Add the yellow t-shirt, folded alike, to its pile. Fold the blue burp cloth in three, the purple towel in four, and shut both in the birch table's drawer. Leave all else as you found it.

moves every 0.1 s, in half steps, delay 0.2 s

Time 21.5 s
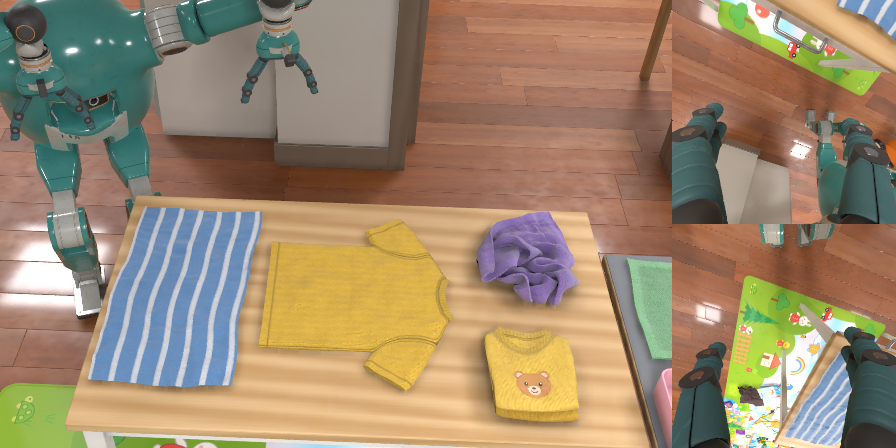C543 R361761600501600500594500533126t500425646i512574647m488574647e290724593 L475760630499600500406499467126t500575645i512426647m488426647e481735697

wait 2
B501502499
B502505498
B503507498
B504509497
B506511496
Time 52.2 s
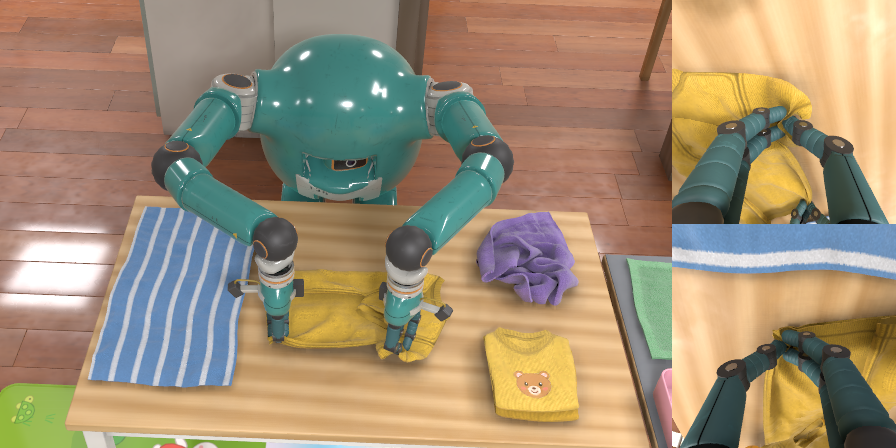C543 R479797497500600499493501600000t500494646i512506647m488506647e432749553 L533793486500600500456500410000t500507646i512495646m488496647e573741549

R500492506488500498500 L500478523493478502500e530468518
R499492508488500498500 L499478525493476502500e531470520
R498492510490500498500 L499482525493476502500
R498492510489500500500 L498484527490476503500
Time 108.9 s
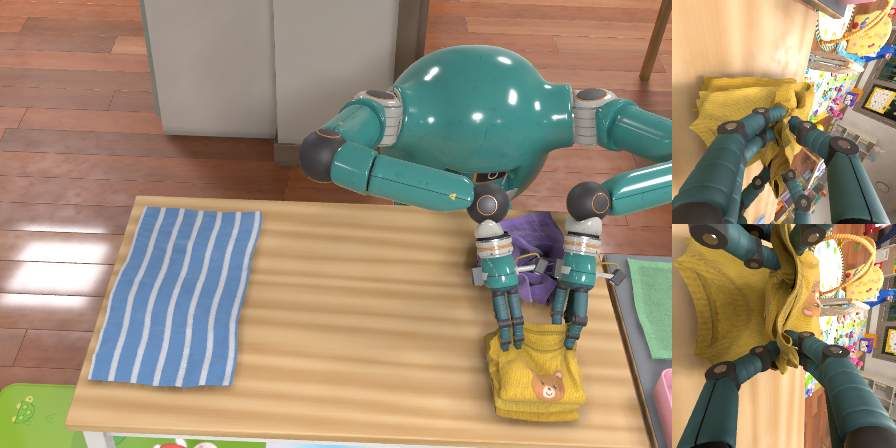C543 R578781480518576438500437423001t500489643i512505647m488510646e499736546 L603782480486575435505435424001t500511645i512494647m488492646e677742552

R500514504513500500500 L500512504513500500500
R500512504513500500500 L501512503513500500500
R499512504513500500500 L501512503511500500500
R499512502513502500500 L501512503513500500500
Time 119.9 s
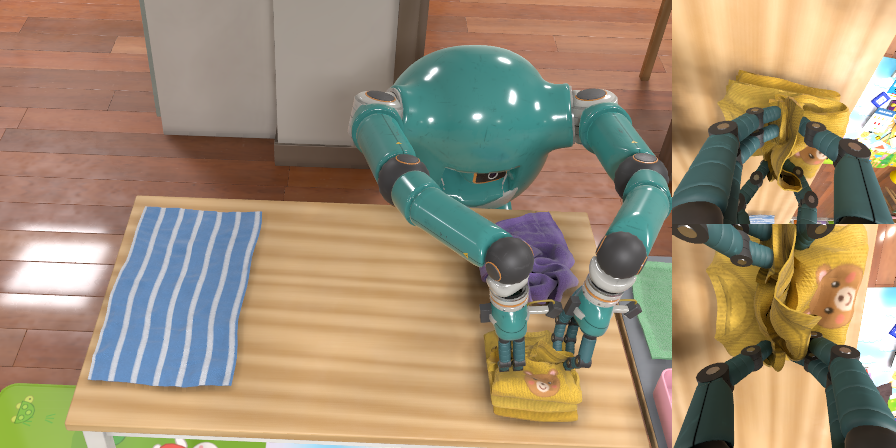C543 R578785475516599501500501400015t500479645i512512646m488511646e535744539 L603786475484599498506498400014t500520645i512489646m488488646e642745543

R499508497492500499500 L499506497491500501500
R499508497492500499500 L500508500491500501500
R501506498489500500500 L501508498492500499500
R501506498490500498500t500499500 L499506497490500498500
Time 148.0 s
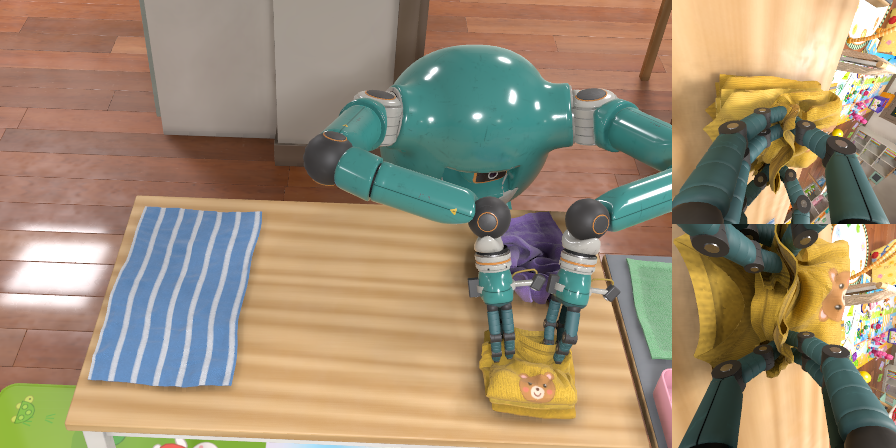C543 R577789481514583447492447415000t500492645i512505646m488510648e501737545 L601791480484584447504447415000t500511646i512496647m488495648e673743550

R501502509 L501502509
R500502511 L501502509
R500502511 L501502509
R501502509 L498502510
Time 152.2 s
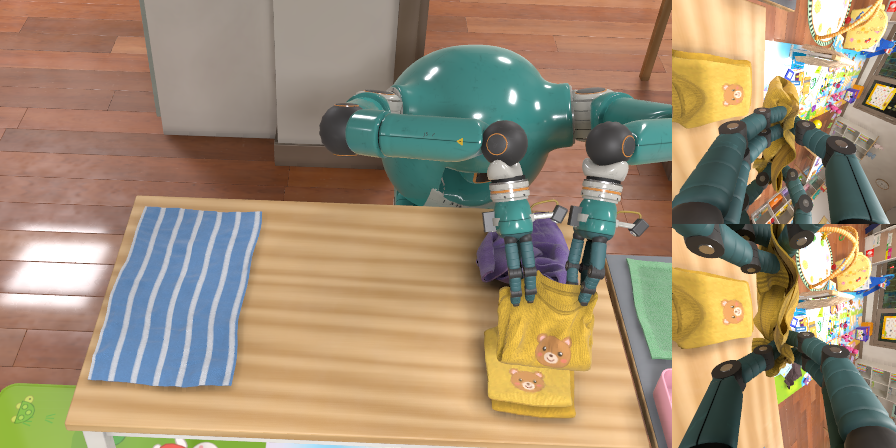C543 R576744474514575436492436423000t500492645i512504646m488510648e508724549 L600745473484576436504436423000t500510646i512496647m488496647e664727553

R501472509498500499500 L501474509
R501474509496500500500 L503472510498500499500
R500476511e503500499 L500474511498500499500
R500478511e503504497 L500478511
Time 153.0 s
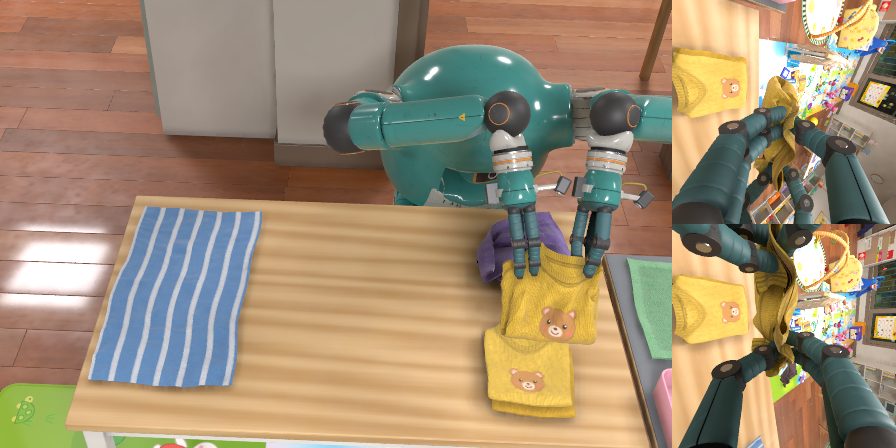C543 R576733478514574434492434425000t500492645i512505646m488510648e510723549 L601734477483574435504434425000t500510646i512496647m488496647e664722556

R500492506e501504498 L499492504
hold
hold
R500498500
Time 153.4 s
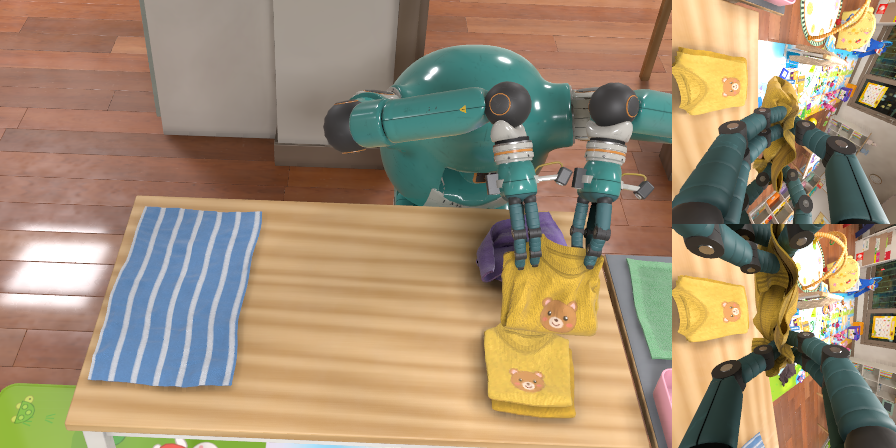C543 R577730480514573433493433426000t500492645i512505646m488510648e510723550 L600732478484574434504434425000t500510646i512496647m488496647e663722556

hold
hold
hold
hold
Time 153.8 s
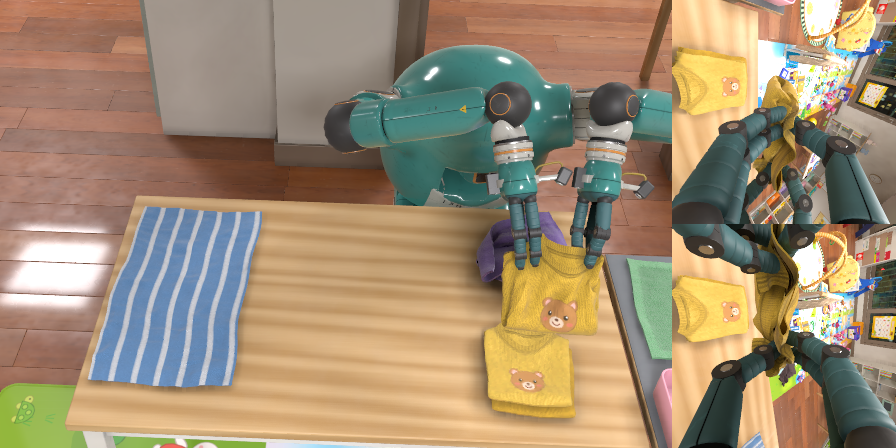C543 R577730480514573433493433426000t500492645i512505646m488510648e510723550 L600731478484574434504434425000t500510646i512496647m488496647e663722556

L502500501
hold
hold
R501510498 L499510497498502499500
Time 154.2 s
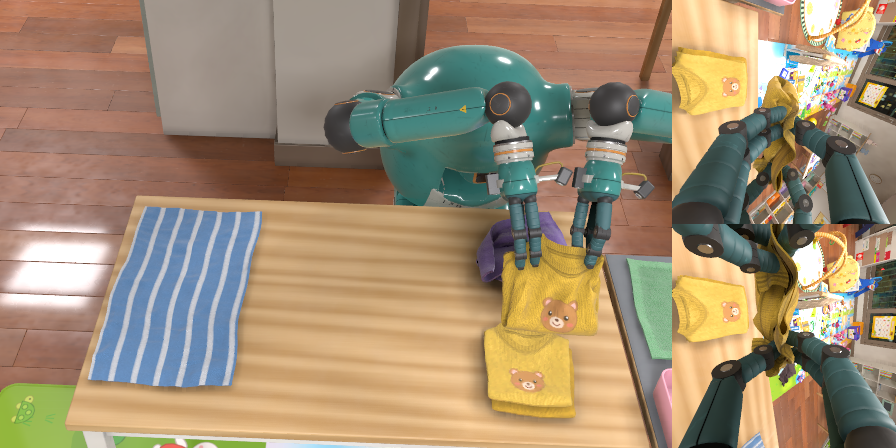C543 R577730480514573433493433426000t500492645i512505646m488510648e510723550 L601731478484574434504434425000t500510646i512496647m488496647e663722556

R501522498498502499500 L500522496
R501528496 L502528494
R501530496500502500500 L502530494499502502500
R501532496500502500500 L502532494
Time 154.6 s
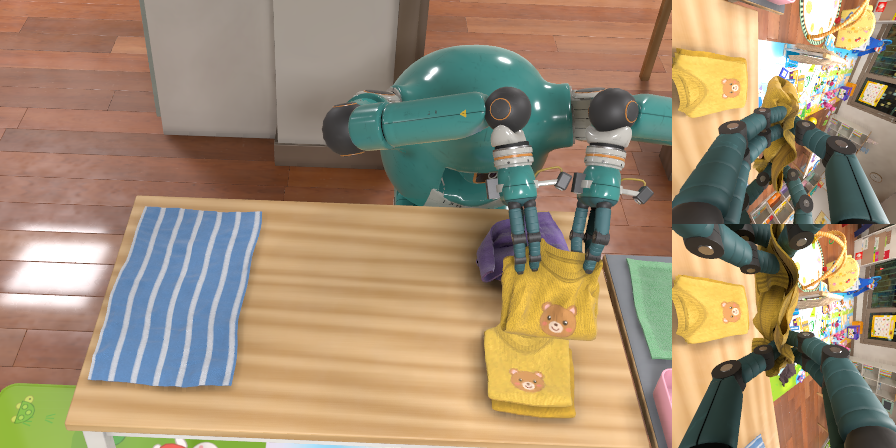C543 R577733479513572432492433427000t500492645i512505646m488510648e510724549 L601735478484573434504433426000t500510646i512496647m488496647e664723556

R501534496498502499500 L502534494498502499500
R500538496 L500538494498502499500
R500538496497502501500 L501536492497502501500
R501538496 L503538493
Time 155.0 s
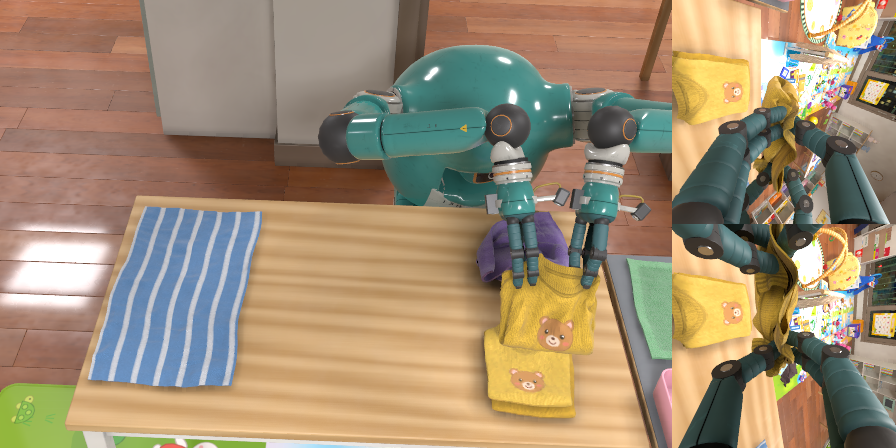C543 R577740478512572432491432427000t500492645i512504646m488510648e508727548 L601742477483572433503433426000t500510646i512496647m488496647e668727555

R503538497500502500500 L502538494498502499500
R501540496498502499500e491512496 L502538494498504499500
R501538498e493508497 L500538494
R501536498 L501538496
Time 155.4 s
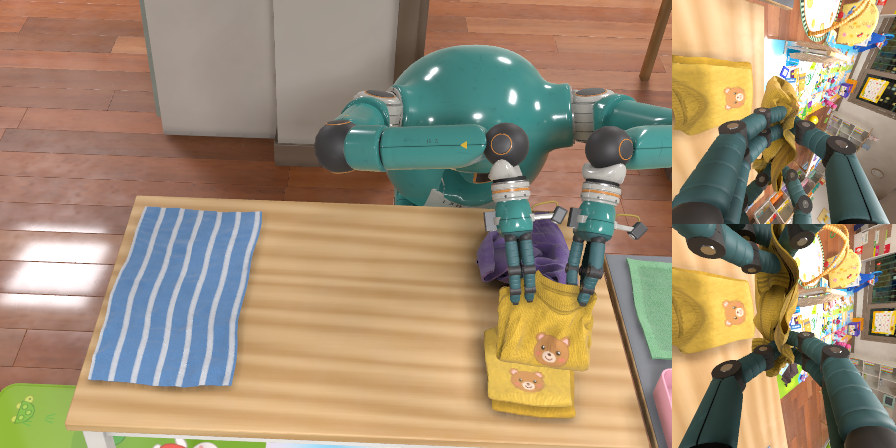C543 R577749477511571431490432428000t500492645i512505646m488510648e506731546 L601750475482572433501432427000t500510646i512496647m488496647e671731554

R501538498497502501500 L501536496497500501500
R501536498 L501536496
R500534500 L501534498497502501500
R498532499 L500532500498502499500
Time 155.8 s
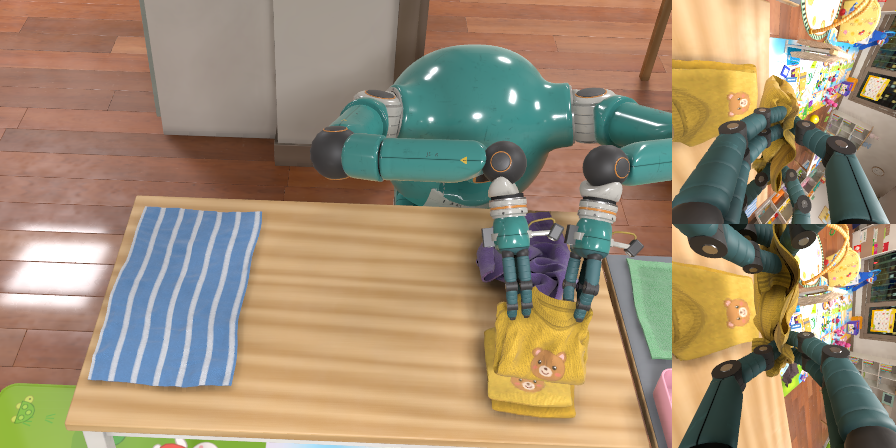C543 R578757477510570429489430429000t500492645i512505646m488510648e504734545 L601759474481571432501431428000t500510646i512496647m488496647e673735553

R500530500498500499500 L500530500498500499500
R500530500 L501530498
R499528502497500501500 L501528498497500501500e508508501
R499526502 L499524502e509504504
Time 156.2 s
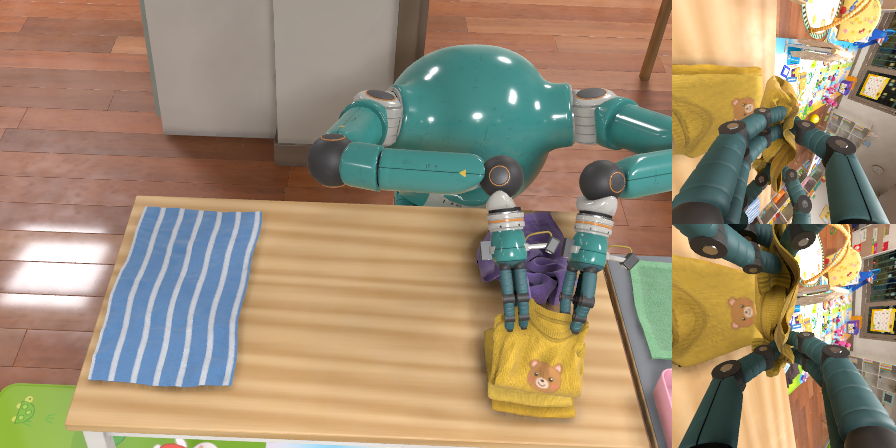C543 R578764477510569429489430430000t500492645i512505646m488510648e503737544 L601766474480570431501430429000t500510646i512496647m488496647e675739552

R501522503498500499500 L501522503498500499500
R501518503498500499500 L501518503498500499500
R500514504497500501500e500500500 L501516503497500501500
R500512506497500501500e495498502 L500512506
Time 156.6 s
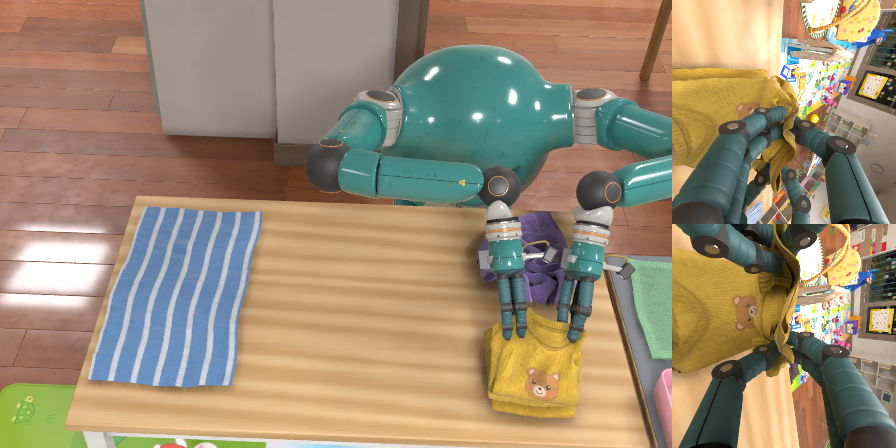C543 R578770477510568428489429431000t500492645i512505646m488510648e502740544 L601771474480569430501429430000t500510646i512496647m488496647e677740552

R501510509 L501510509498500499500
R500510511498500499500 L500508511496500500500
R500508511496500500500 L502508511
R500504511 L503506510497500501500
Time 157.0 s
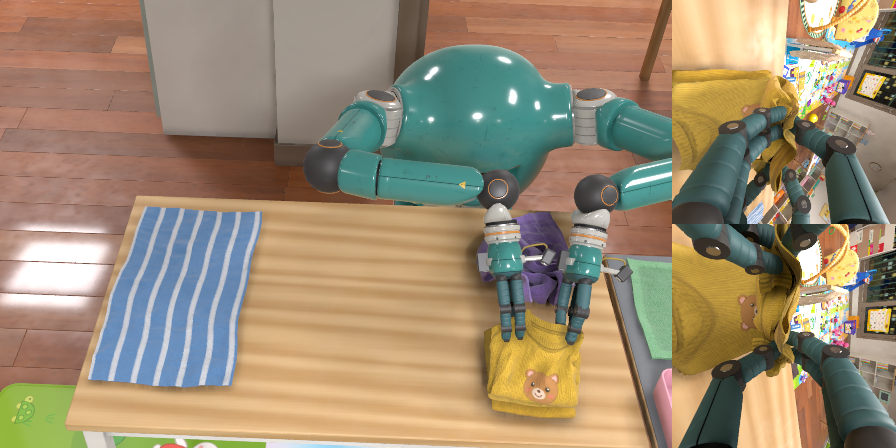C543 R578772478510567427489427432000t500492645i512505646m488510648e501740544 L601774476480567429501428431000t500510646i512496647m488496647e678741553

R500504511 L501504509
L500502506498500499500
hold
hold
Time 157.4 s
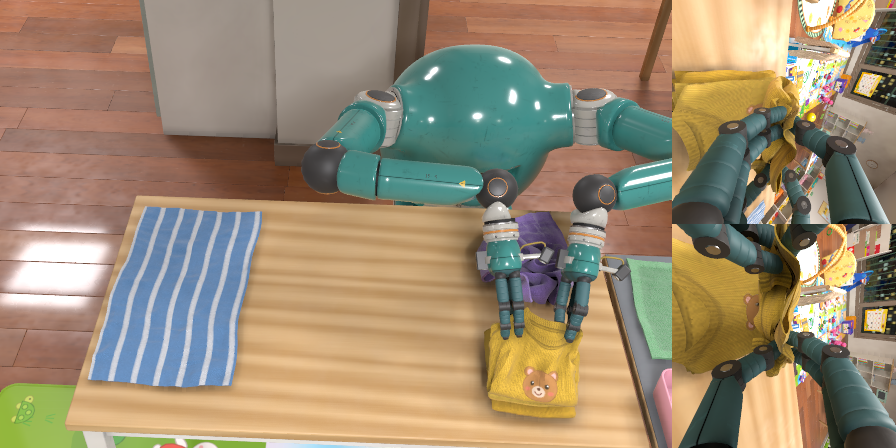C543 R578774481510566425489426433000t500492645i512505646m488510648e500741544 L602775478479566428501426432000t500510646i512496647m488496647e680742554

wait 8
Rt500527483i500479488m500475486 Lt500469480i500521487m500523486
R499498502t500510493i500496495m500491493 Lt500487491i500505495m500506494
Rt500490500i500513500m500508498 Lt500507498i500487499m500487499
Rt500484501i500518500m500513499 Lt500514500i500482501m500482500
Rt500481502i500519501m500514500 Lt500517501i500481501m500481500
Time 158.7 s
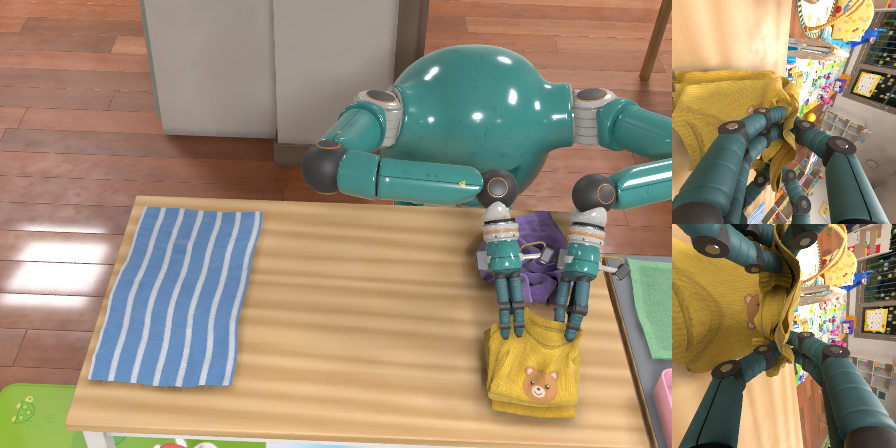C543 R578773481510566425489426433000t500492645i512505646m488510648e500741544 L602775478480566427501426433000t500510646i512495646m488495647e680742554

Rt500488502i500512501m500510501 Lt500512501i500488501m500487500
Rt500496500i500504500m500503500 Lt500504500i500496500m500496500
hold
Ri500499500 L500498500
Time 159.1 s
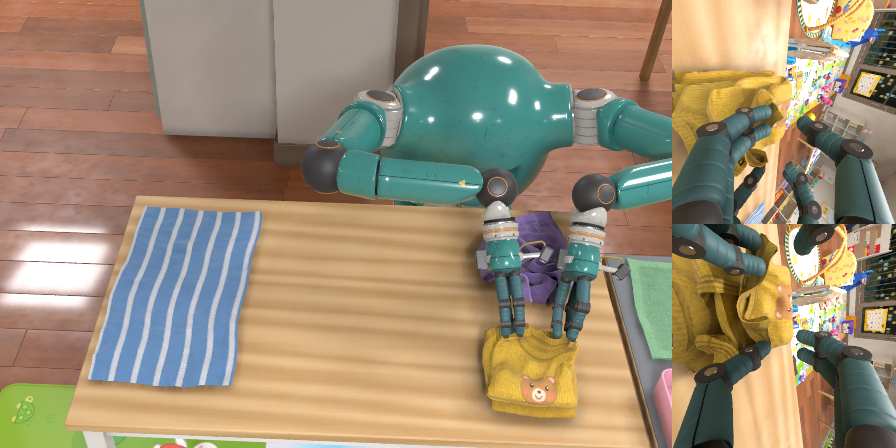C543 R578773481509566425489426433031t500475646i512523646m488523647e500741544 L602775478480566427501426433031t500525645i512477647m488477646e680742554

Rt500501500 Lt500499500i500501500
L499498502
R502498501
L499498502
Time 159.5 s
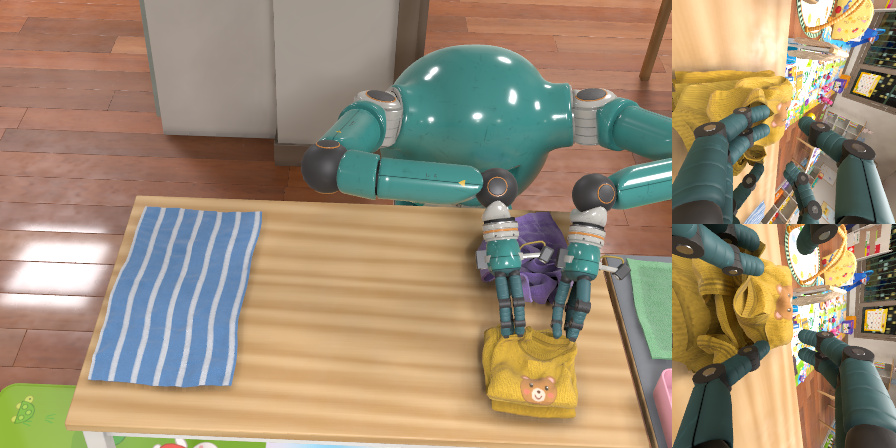C543 R578773481509566425489426433031t500475645i512523646m488523647e500741544 L602775478480566427501426433031t500525645i512476647m488477646e680742554

R499498502
hold
R500498500 L502498501
hold
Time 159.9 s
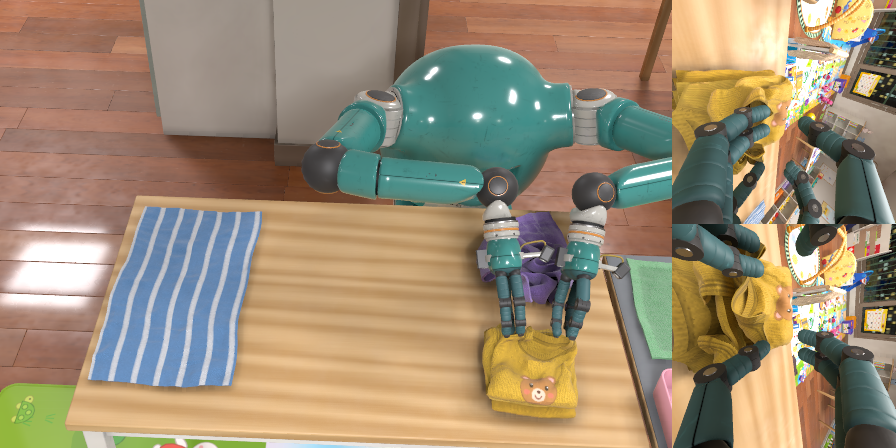C543 R578773481509566425489426433030t500476645i512523646m488523647e500740544 L602774478480566427501426433031t500524645i512477647m488477646e680742554

hold
hold
hold
R500480523 L500482523
R501460548 L501462548
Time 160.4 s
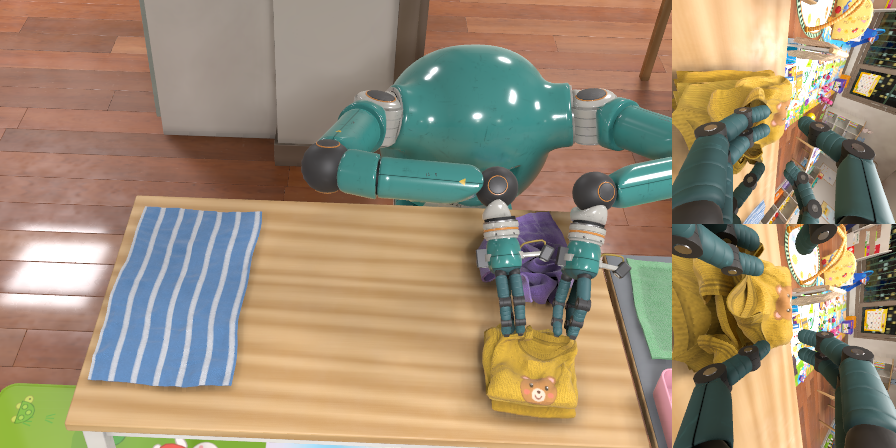C543 R578773481509566425489426433030t500476645i512523646m488523647e500740544 L602774478480566427501426433031t500524645i512477647m488477646e680742554

R504446563503500499500e498462516 L501446565504500500500
R503442567506500500500 L503442567509500499500
R501448560511500500500 L503448561511500500500
R501458549511500500500 L502456552511500500500e500468517
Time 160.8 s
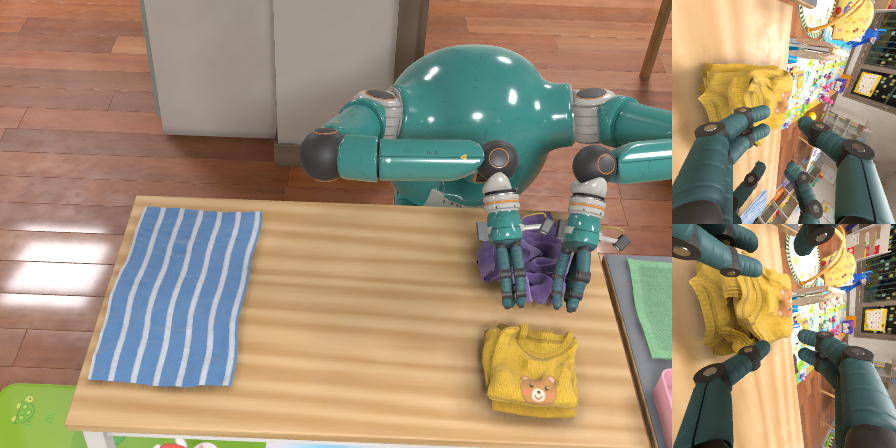C543 R578764492510567426489427433030t500476645i512523646m488523647e500736546 L602765489480567429501427431031t500524645i512477647m488477646e683738557

R502464541511500500500 L502464541511500498500e497470514
R503466537513500499500 L501468537511500498500
R502474529513500499500 L500476528513500499500
R501482520513500499500 L501484520513500499500
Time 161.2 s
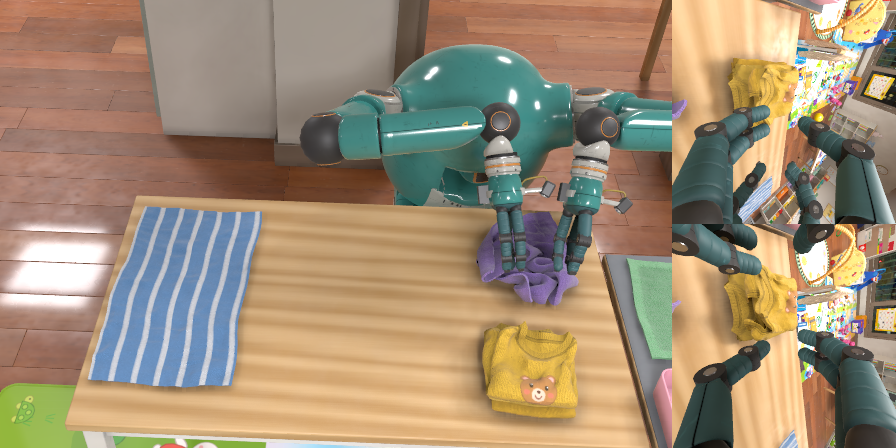C543 R579754503510572432489433427030t500476645i512523646m488523647e500729549 L603756500480573434500433426031t500524645i512477647m488477646e683731561

R501492509 L500492511509500499500
hold
hold
hold
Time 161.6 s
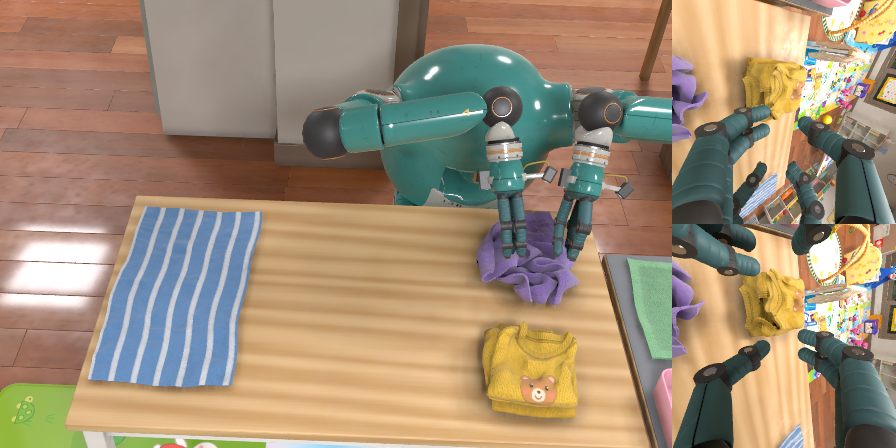C543 R579751507511577437488439422030t500476645i512523646m488523647e501727550 L603753504481578440500439421031t500524645i512477647m488477646e682728561

R484502503500492511500t500495500i500505500m500505500 L497504501498498499500t500509500i500491500m500491500
R469504503499482519500 L494510504494498498500t500510500i500490500m500490500
R464504504499476521500m500504500 L494512504494498498500
R467504503500476522500 L494514504494498498500
R469506503500476522500 L495514502494498498500
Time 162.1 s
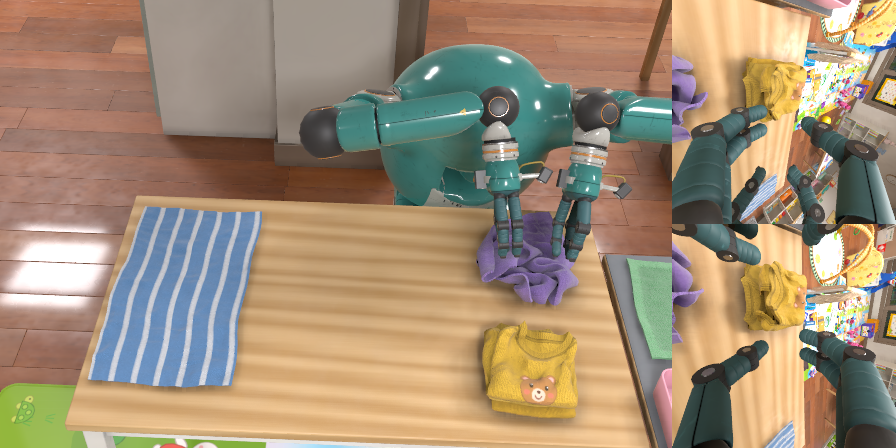C543 R576752507509578438498438422036t500473645i512526647m488526647e499727551 L602754505482577439500438422042t500530645i512471647m488471647e682728561

R469506503500476522500 L495514502494500498500
R471508502500476522500 L493516502497500497500
R473508503500476522500e481500512 L493516502497498497500
R476508502500476522500e481498512 L493516502494498498500
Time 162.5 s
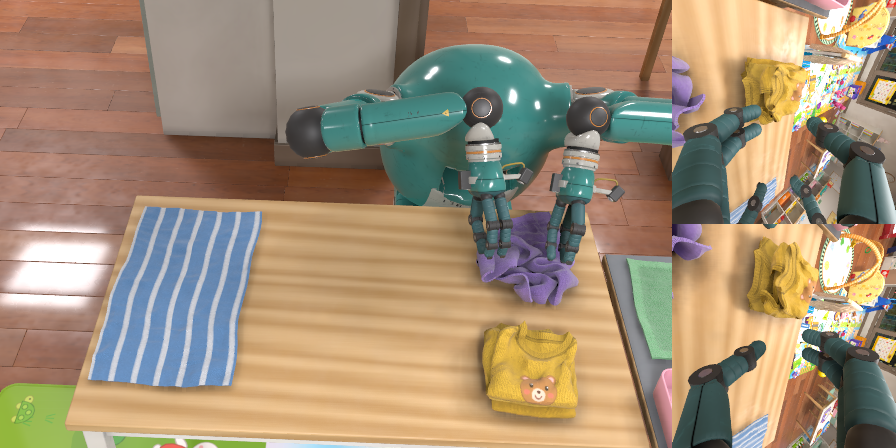C543 R568753508508579439523439424039t500471645i512528646m488528647e493728553 L601757505484574435500434425050t500534645i512467647m488467647e681729561

R476508502500476522500 L493516502494498498500
R478510500500476522500 L493518502494498498500
R478512500500476522500 L492520499496498499500
R480512501501474520500 L492518499497498497500
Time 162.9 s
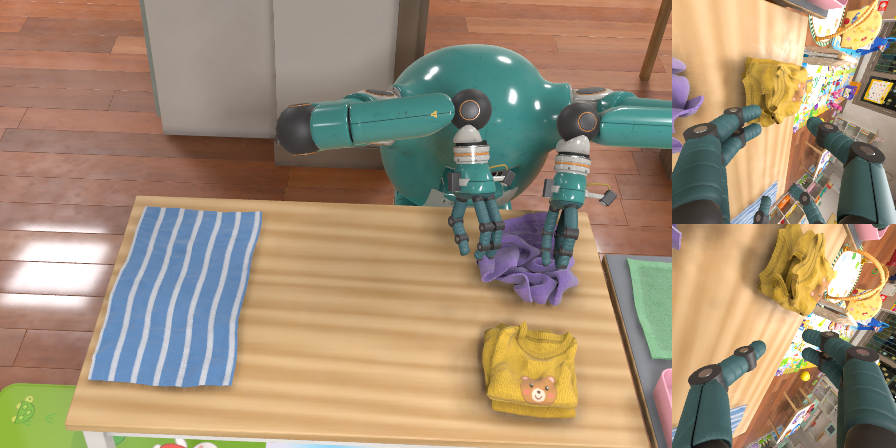C543 R563755508506580441546445430039t500471645i512528646m488528647e489729555 L600760506486572432499432427050t500534645i512467647m488467647e680729559

R480514501503474520500 L492518499495498496500
R481514499502474522500 L492520499
R483516500502474522500 L490522498496498499500e489500494
R483518500503474520500 L491522496495498496500
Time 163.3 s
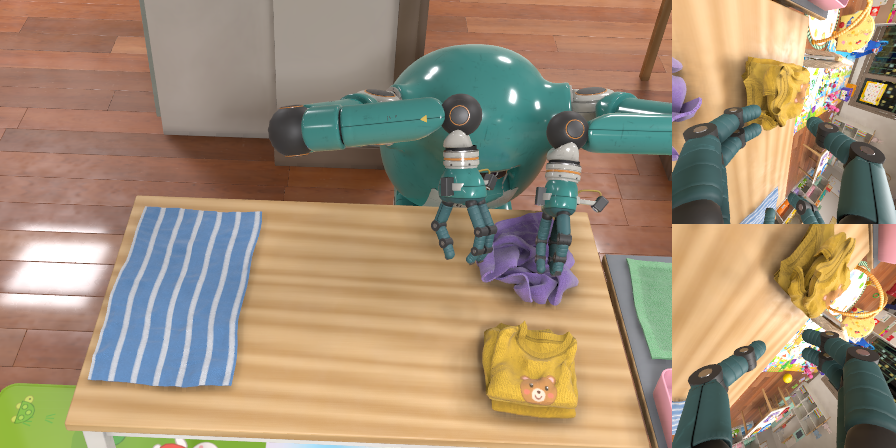C543 R558757509504582443567455441039t500471645i512528646m488528647e485730556 L598764506489570430499429429050t500534645i512467647m488467647e678730558

R480518501503474520500 L489520496495498496500
R483520500503474520500 L489524494496498499500
R485522501503474520500 L489526494496498499500
R487522500503474520500 L489526494497498497500
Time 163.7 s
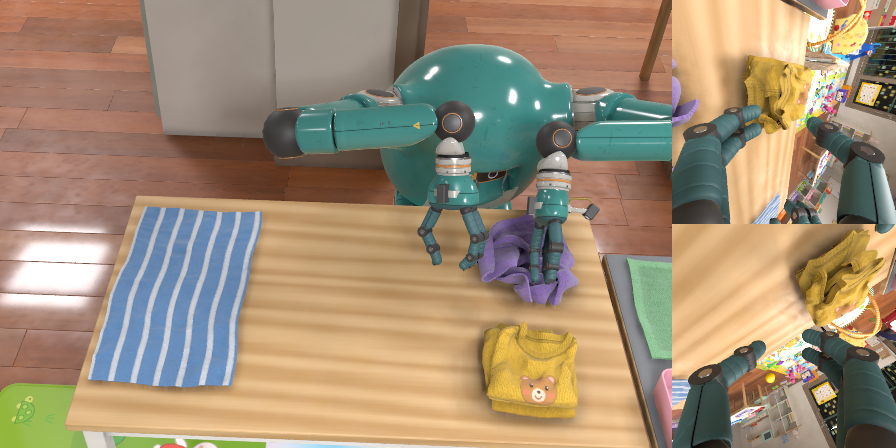C543 R554761509502583445584468456039t500471645i512528646m488528647e483732557 L596769505491568427498427432050t500534645i512467647m488467647e675731556

R487522500503472520500 L488526493497498497500
R487524500504472518500 L488526491497498497500
R489526500504472518500e492504505 L489526489495498496500
R491526501505472521500 L486528491494498498500
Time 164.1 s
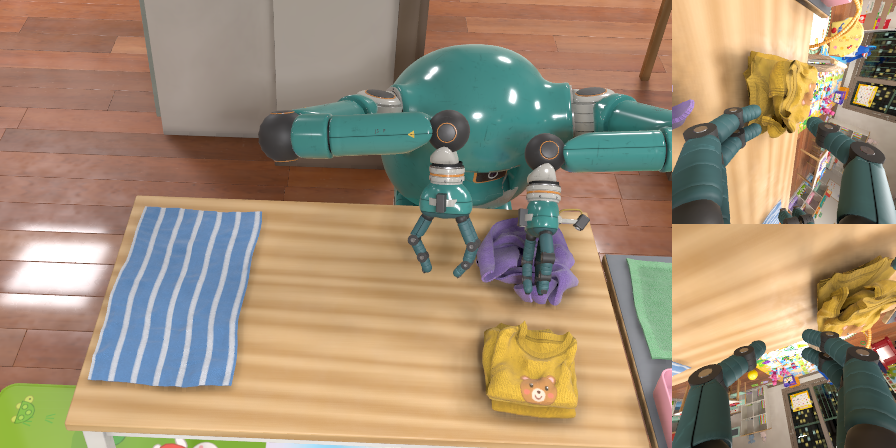C543 R551766509500585447595483473039t500471645i512528646m488528647e481734557 L593775503494567426498425433050t500534645i512467647m488467647e671733553

R491524501504474518500 L488528491496498499500
R496516500502484511500 L491516495e487500495
hold
hold
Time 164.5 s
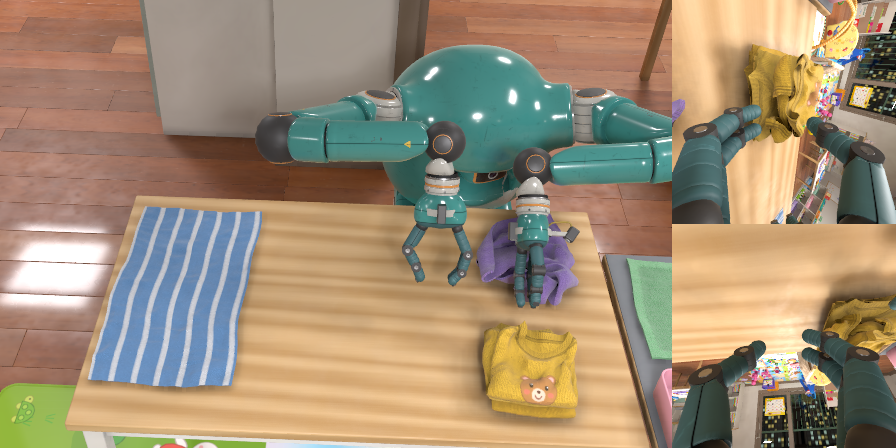C543 R549772509498586450600498494039t500471645i512528646m488528647e479736558 L591781501496564423497423436050t500534645i512467647m488467647e667736550

hold
R507492488503488503500t500503500i500497500m500497500 L503486497504500500500t500496500i500504500m500504500
R515486476504476508500t500506499i500496499m500496499 L507472494510500502500t500495500i500505500m500505500
R519484473502472511500t500503500i500497500m500498500 L507466492511502504500i500505500
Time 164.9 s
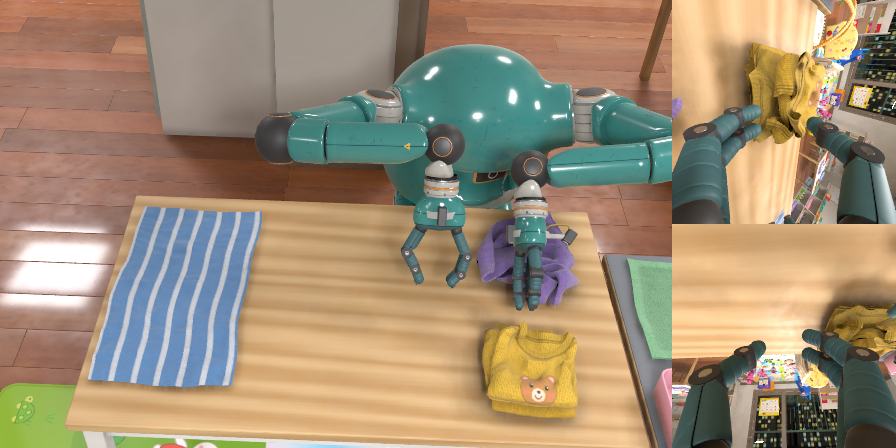C543 R549773509498586450600500496039t500471645i512528647m488528647e479736558 L590781501496564423497423436050t500534645i512467647m488467647e667736550

R519486473502470511500t500507498i500495499m500495499 L508468490509502504500t500495500i500505500m500505500
R519486473503470510500t500499501i500500501m500500501 L509470488510502502500t500497500i500503500m500502500
R519488471503472510500 L507474488512502502500t500487497i500510498m500510498
R519490471502472511500 L508476486512500502500t500496499i500503499m500503499
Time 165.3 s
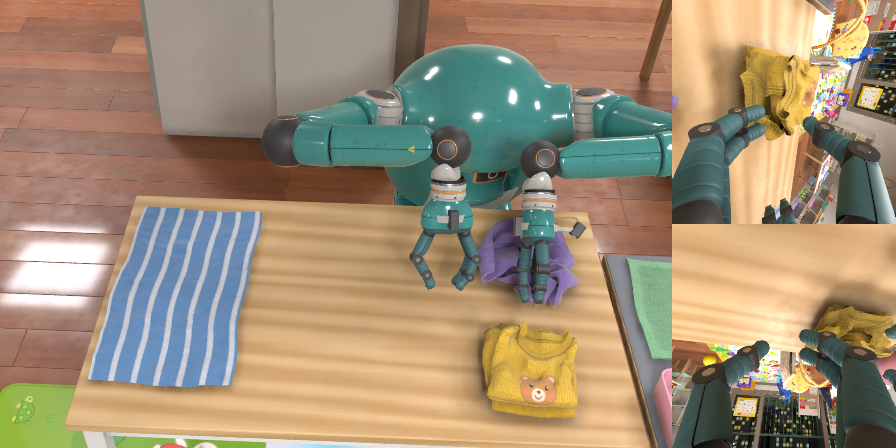C543 R552769503501588452598508516032t500476645i512524646m488525646e483735555 L592775499495569428498428430041t500529645i512472647m488471647e669733552

R519492473502470511500t500498500i500501500m500501500 L508482484510500502500t500489497i500509498m500509498
R519494473501470509500 L508486484511502504500t500505502i500497501m500498501
R521496474501472509500 L508492484511502504500
R521498474501470509500e523496489 L509496482511502504500t500507502
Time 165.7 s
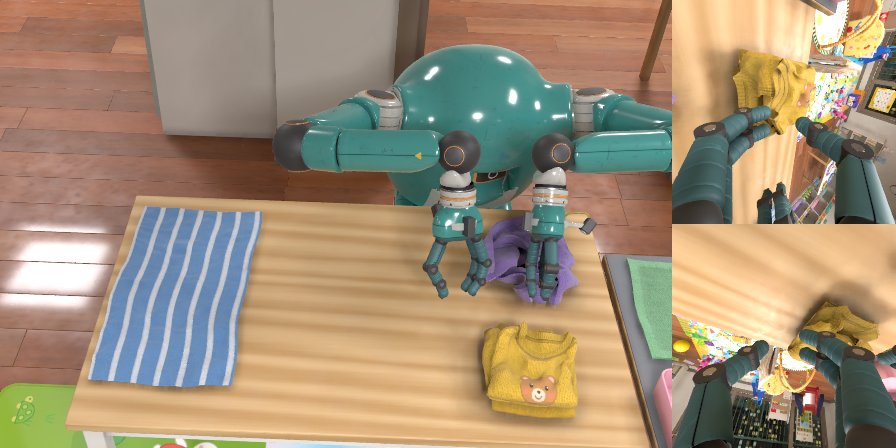C543 R557767497505589455591515538033t500474646i512525647m488525647e488736552 L593770496493575435499434424026t500521644i512478646m488478645e670732553

R521498474501470509500 L509500482511502504500
R521498474501470509500 L509500482512502502500
R521500472501470509500 L508500478512502502500
R523502472501470509500 L509502476511500504500
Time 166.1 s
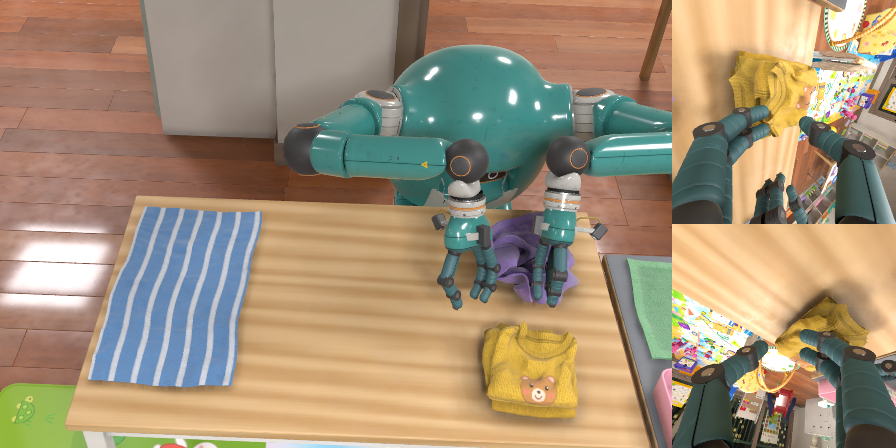C543 R561766491508590457579520558034t500474645i512525647m488525647e493735549 L595769493489581442499441419033t500526646i512475647m488476646e670734552

R522504474501470509500 L510502474511500504500
R522506474501470509500 L511502472511502504500e489502494
R523508472501470509500 L509502471513502505500e489500496
R525508473501470509500 L509504469513500505500e484504492
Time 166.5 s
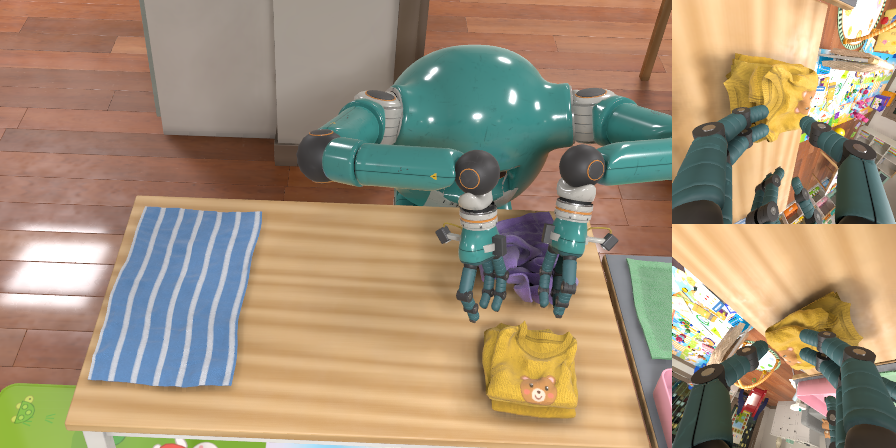C543 R566767485512591461562524575034t500474645i512525647m488525647e499737546 L597769488487585450500449414034t500526646i512475647m488476646e669735551

R524510475500468506500 L510506467511500504500e483510489
R524510475500468506500 L510506467511500504500
R525512473500468506500 L511508466514502503500
R525514473500470506500 L512510464513502505500
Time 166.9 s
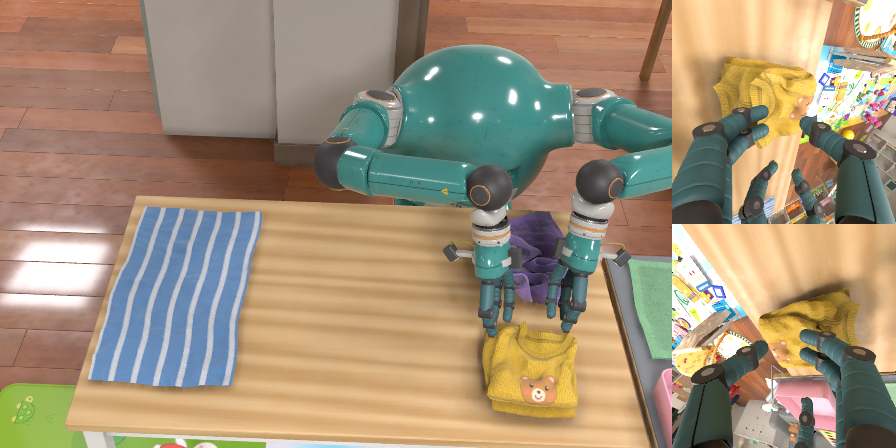C543 R572769480515592465541526587034t500474645i512525647m488525647e506738543 L599770481483589458501458409034t500526646i512475647m488476646e666736550

R525518473500470506500 L510512461513500505500
R526518476500468506500 L510512461513500505500
R524516477500470506500 L510514463511500504500
R516510485499482504500 L507510477506500502500
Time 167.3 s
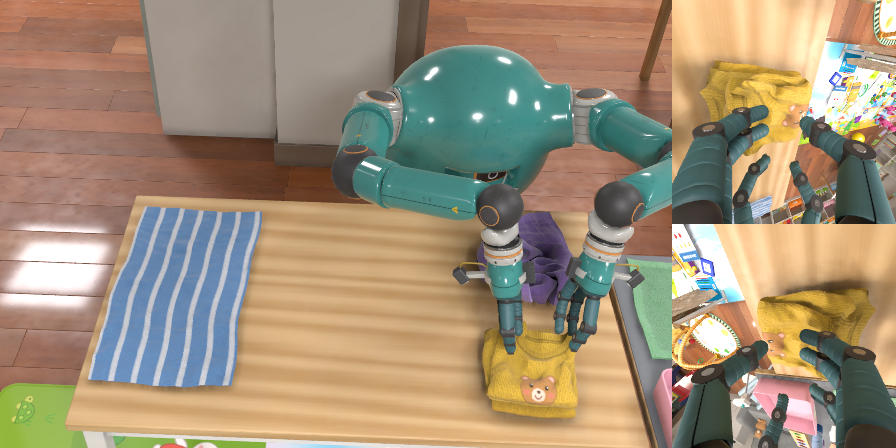C543 R577772474518593469518528594034t500474645i512525647m488525647e515741540 L602772473480593468502468405034t500526646i512475647m488476646e659739547

R506504496499494502500 L503504493502500501500
hold
hold
B501500499
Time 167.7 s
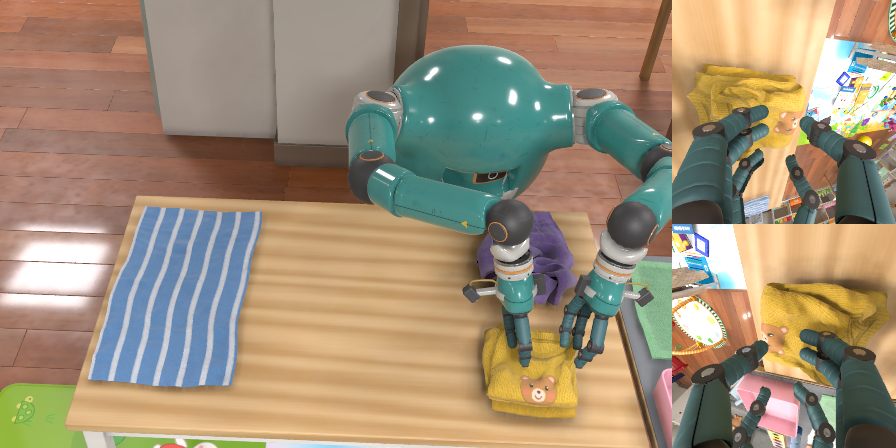C543 R581774471519594472503528596034t500474645i512525647m488525647e521743539 L603774468478594474502473404034t500526646i512475647m488476646e653741545

B507503494
B517507486
L501502496 B521508483
B515506488
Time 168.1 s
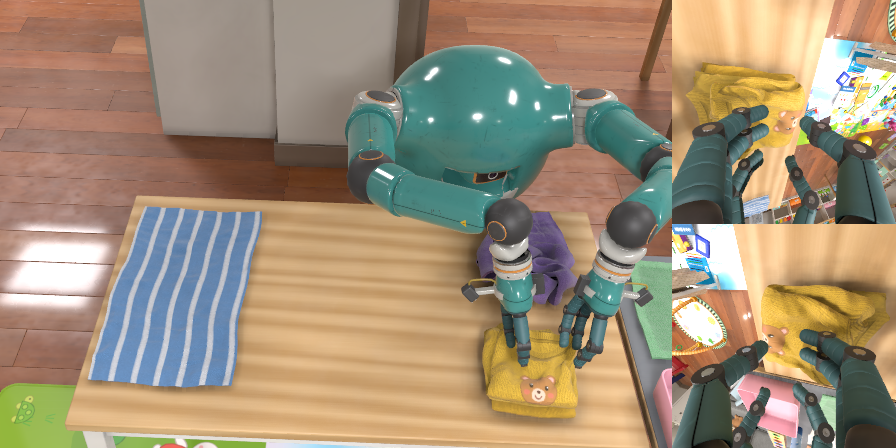C543 R580774470519594472504528596034t500474645i512525647m488525647e521743538 L602774467478594473501473404034t500526646i512475647m488476646e653741543

hold
hold
hold
hold
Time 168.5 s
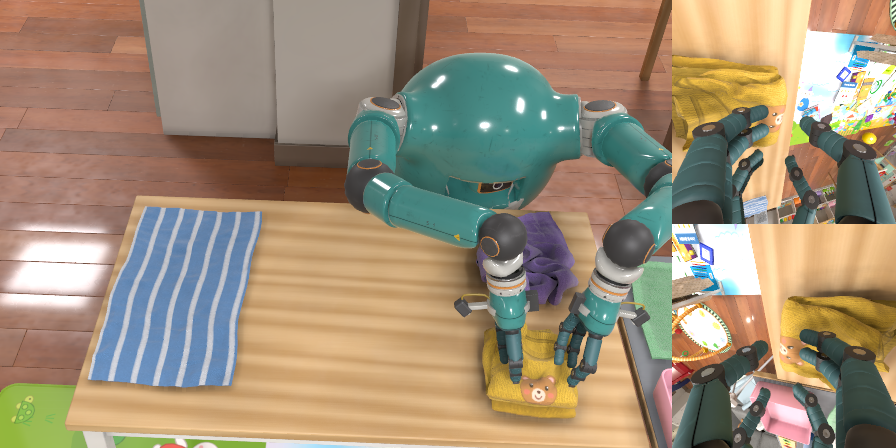C543 R576775463518594471507528596034t500474645i512525647m488525647e519743534 L599775460477594475498473404034t500526646i512475647m488476646e652741534

hold
hold
R500500500 L500502500
R501510496503502499500 L500512496503502499500
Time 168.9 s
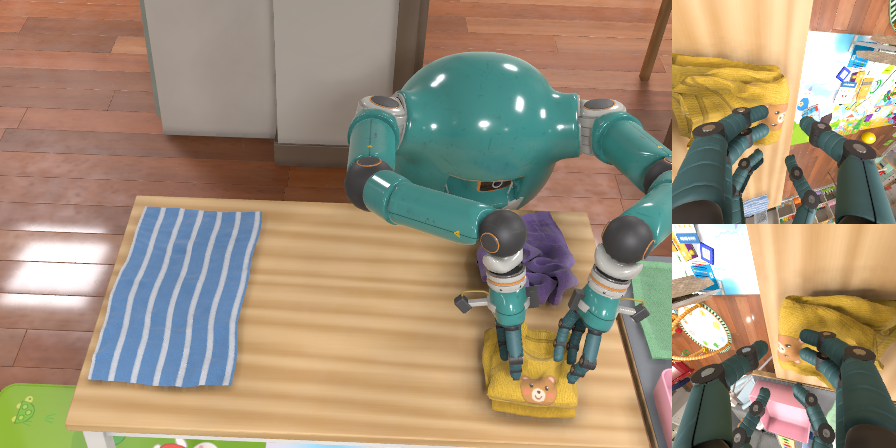C543 R577774464518594471507528596034t500474645i512525647m488525647e519743535 L599774460477594474498473404034t500526646i512475647m488476646e652741535

R503520493505502498500 L500522494503504497500
R501526492508502496500 L500526494503504497500
R501524492508504496500 L501524492503504497500
R501522492505504498500 L501524492505504498500
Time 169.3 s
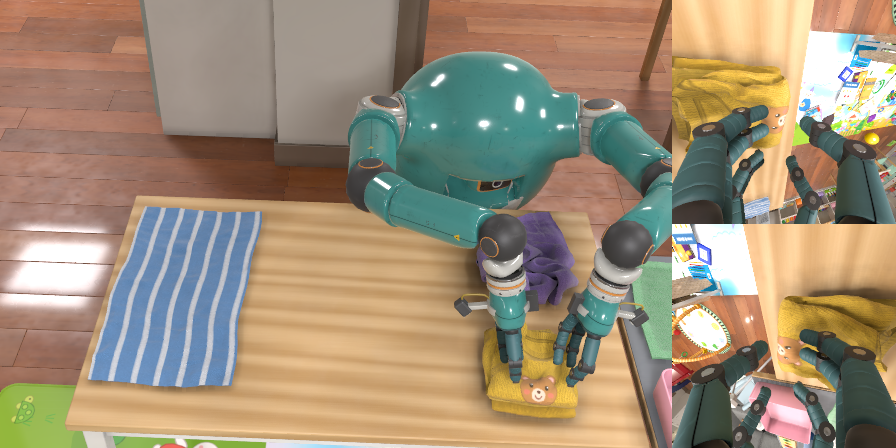C543 R577776463519594473508526596034t500474645i512525647m488525647e521744534 L599777460478594476496474403034t500526646i512475647m488476646e650742534

R503524493505504498500 L498526493505504498500
R504524491505502498500 L499526491503504497500
R502522490507502498500 L499526491503504497500
R501524492507504498500 L501526492503504497500
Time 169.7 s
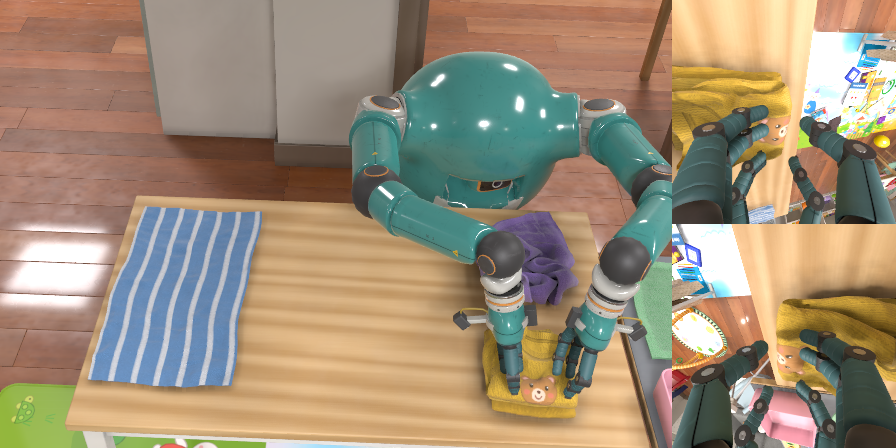C543 R577782462520595477512521597034t500474645i512525647m488525647e523747533 L599782458479596480493478403034t500526646i512475647m488476646e646745533

R503524493505504498500 L500524494503504497500
L500514496
R501504498
R500500500500500500500 L503500499500500500500
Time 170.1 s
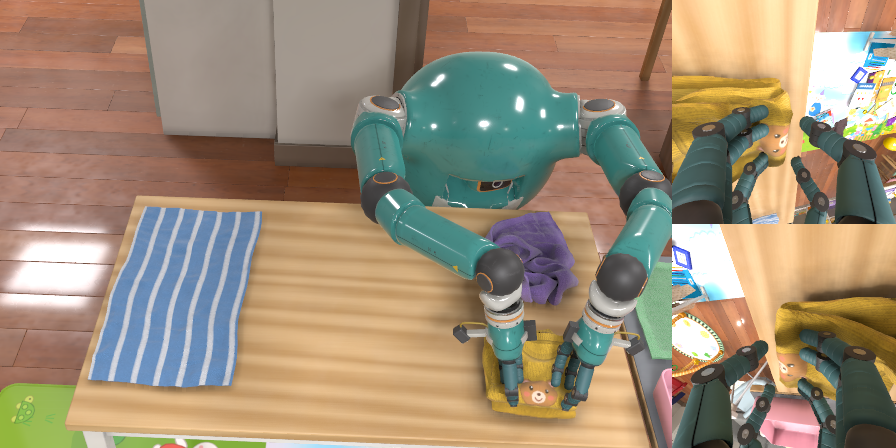C543 R578787460521596481514516598034t500474645i512525647m488525647e527750532 L599788457480597483490481402034t500526646i512475647m488476646e641747533

hold
L500500500
hold
L500500500
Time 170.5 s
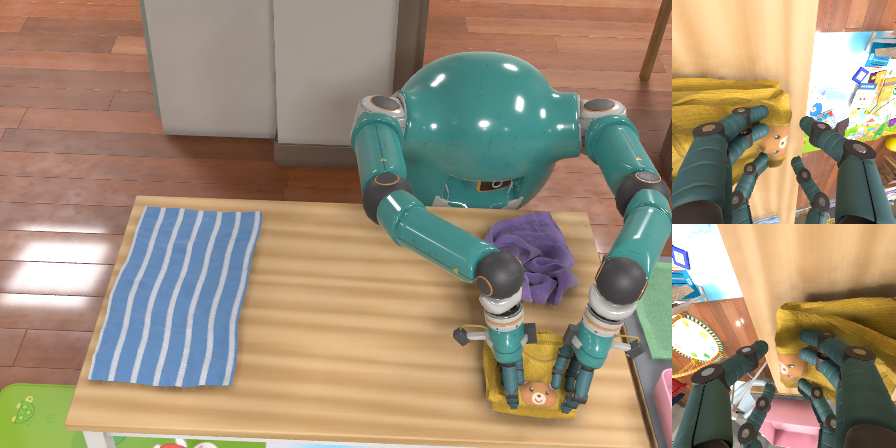C543 R578787460522596482514515598034t500474645i512525647m488525647e528750532 L599789456480597483489481402034t500526646i512475647m488476646e641748533

R500502500 L500504500
R500504500
hold
hold
hold
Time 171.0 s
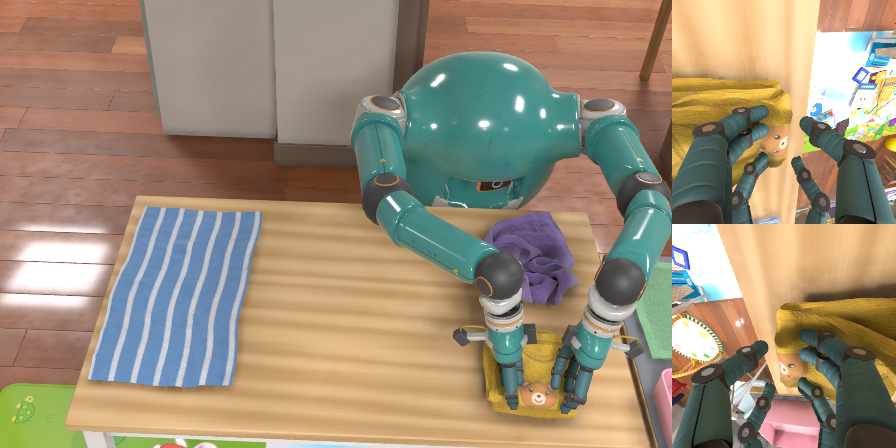C543 R578788460521596482514515598034t500474645i512525647m488525647e527750532 L599789457480597483489481402034t500526646i512475647m488476646e641748533

L500504500
L500506500
hold
hold
hold
